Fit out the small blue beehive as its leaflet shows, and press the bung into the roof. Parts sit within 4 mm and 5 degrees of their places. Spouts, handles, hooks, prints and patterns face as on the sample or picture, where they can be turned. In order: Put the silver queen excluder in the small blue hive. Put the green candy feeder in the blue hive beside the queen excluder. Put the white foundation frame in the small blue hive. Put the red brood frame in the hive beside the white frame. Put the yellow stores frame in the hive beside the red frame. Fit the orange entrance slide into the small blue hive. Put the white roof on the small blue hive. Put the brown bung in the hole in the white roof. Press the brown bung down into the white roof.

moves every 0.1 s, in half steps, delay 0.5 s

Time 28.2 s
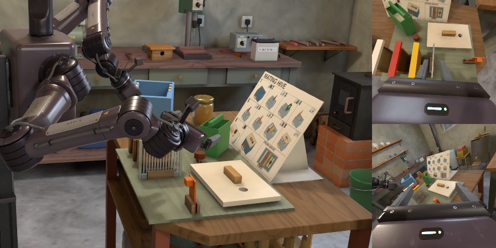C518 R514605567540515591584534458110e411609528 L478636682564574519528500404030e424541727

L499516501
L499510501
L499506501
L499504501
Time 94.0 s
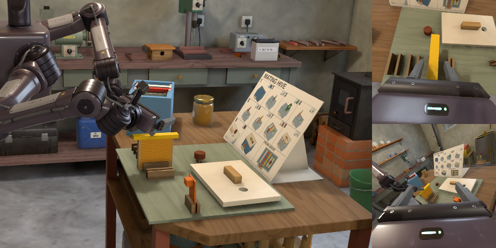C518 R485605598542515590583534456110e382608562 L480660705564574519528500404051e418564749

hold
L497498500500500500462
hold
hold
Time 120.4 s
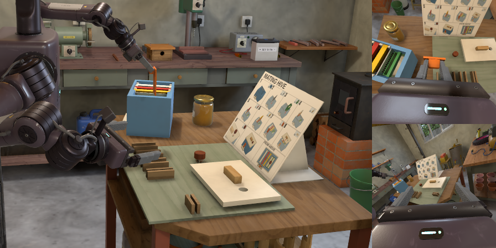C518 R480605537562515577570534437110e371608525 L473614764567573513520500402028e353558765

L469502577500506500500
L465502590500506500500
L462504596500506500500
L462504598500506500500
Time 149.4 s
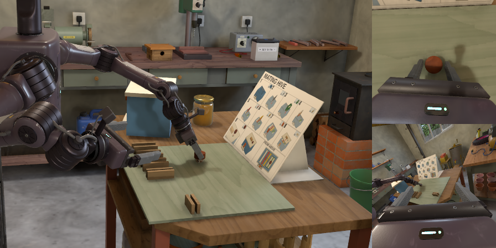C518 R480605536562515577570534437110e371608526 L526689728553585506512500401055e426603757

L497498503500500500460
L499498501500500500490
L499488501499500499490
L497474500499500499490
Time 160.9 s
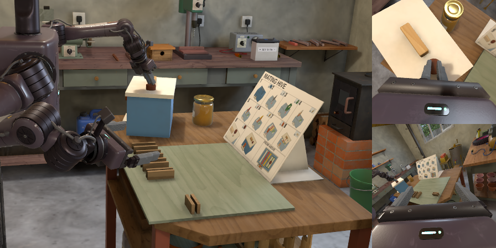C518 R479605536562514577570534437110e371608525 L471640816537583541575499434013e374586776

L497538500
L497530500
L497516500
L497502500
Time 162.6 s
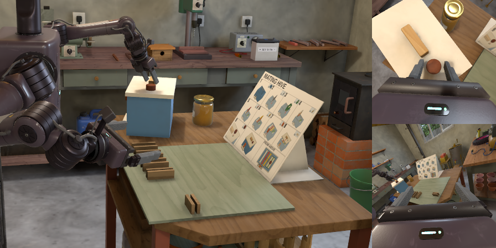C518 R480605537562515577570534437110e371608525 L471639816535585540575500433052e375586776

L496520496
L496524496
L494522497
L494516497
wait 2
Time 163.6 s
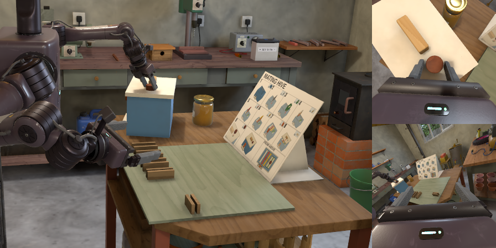C518 R480605537562515577570534437110e371608525 L470645815535585540575500433052e373586776

L497500500
hold
L497498500499500499460
L497498500500500497490
L499498501501500499490
L499498501500500500490
hold
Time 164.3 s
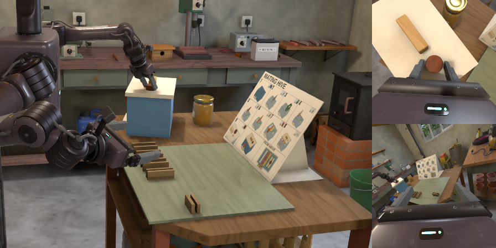C518 R480605537562515577570534437110e371608525 L470645815535585540575500433043e373586776

hold
hold
hold
L499494499
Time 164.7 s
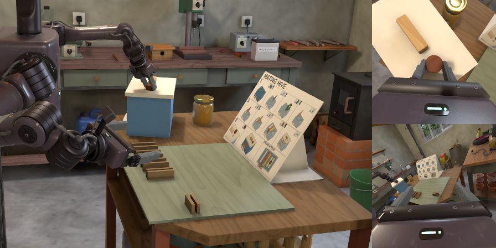C518 R480605537562515577570534437110e371608525 L470645815535585540574500433042e373586776

L497490500
L499488499
hold
L497494497
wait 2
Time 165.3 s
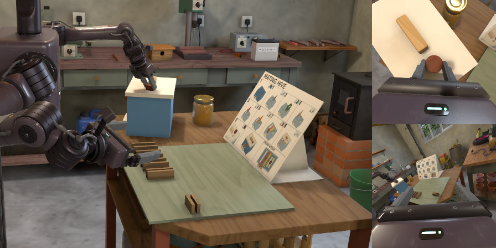C518 R480605537562515577570534437110e371608525 L470645815535585539574500433042e373586776

hold
L497498497
L497500497
L499502499
L497502500500500500510
L496500499500500500509
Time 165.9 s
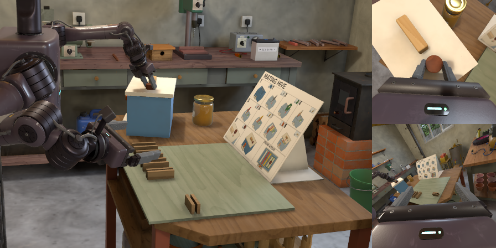C518 R480605537562515577570534437110e371608525 L470645816535585539575499433042e373586776

hold
hold
hold
hold
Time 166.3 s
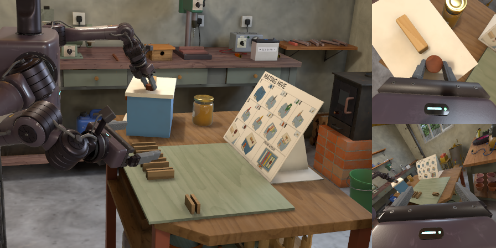C518 R480605537562515577570534437110e371608525 L470645816535585540575500433042e373586776

L499498499
L497488497
L493474496
L489456491
L487438487501500499500
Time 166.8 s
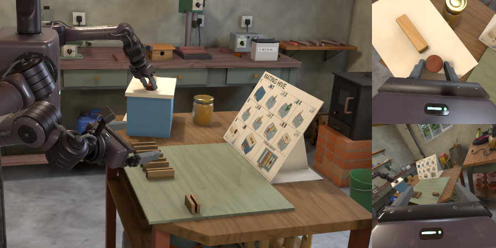C518 R480605537562515577570534437110e371608525 L470645815535585540575500433051e373586776

L483422483506500494500
L482414481510500490500
L482414481514500489500
L483422483514500489500
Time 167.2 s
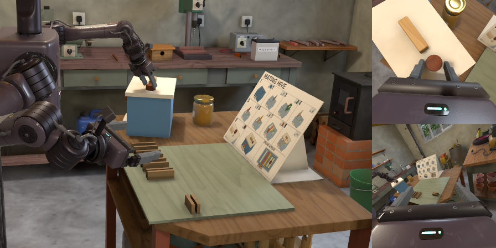C518 R480605537562515577570534437110e371608525 L469640814535585540575500433051e372586776

L487444487510500490500
L493464493507500493500
L496484499
hold
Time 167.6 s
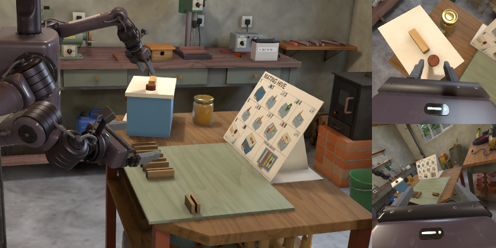C518 R480605537562515577570534437110e371608525 L466622810541579545574500433051e367585775

hold
hold
hold
hold
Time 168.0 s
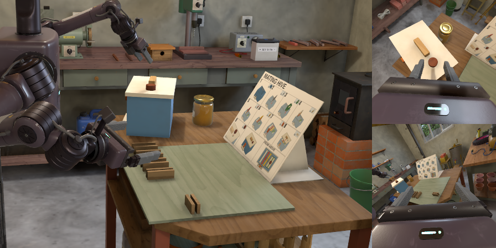C518 R480605537562515577570534437110e371608525 L464614809545574550574500433051e365585774

L497498500
hold
hold
hold
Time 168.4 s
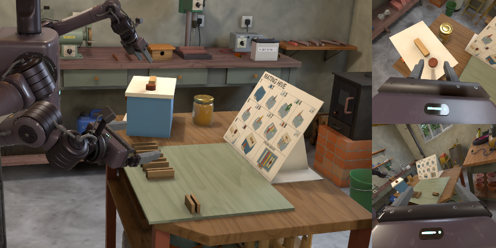C518 R480605537562515577570534437110e371608525 L464614809544574550574500433051e365585774

hold
hold
hold
hold
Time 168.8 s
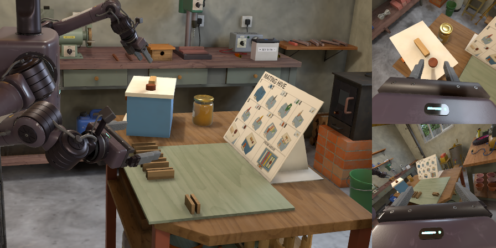C518 R480605537562515577570534437110e371608525 L464614809544574550574500433051e365585774

done
